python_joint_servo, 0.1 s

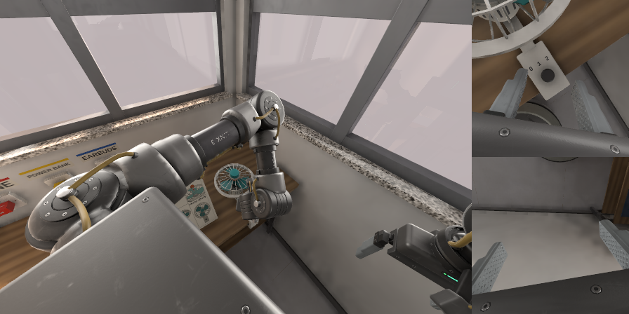R joints 126 23 -107 140 -63 20 -153, 356 -153 337, 0 0 -100, 0 100 0, 110. L joints 93 1 -139 131 -76 -38 73, 404 206 96, 39 22 -89, 49 -87 0, 53. Torso joints 815. Base. Head 40 45. Camera 114 52 714, 55 45 -70, 64 -77 0
right.servo_j([2.207, 0.396, -1.870, 2.436, -1.097, 0.347, -2.676])
right.gripper.move(0.110)
left.servo_j([1.622, 0.017, -2.418, 2.279, -1.333, -0.667, 1.269])
left.gripper.move(0.053)
torso.move(0.815)
base.move(0.000, 0.000, 0.000)
head.move(0.691, 0.779)

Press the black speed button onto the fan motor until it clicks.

right.servo_j([2.218, 0.402, -1.865, 2.436, -1.097, 0.362, -2.678])
left.servo_j([1.779, -0.011, -2.378, 2.416, -1.269, -0.547, 1.323])
left.gripper.move(0.086)
torso.move(0.809)
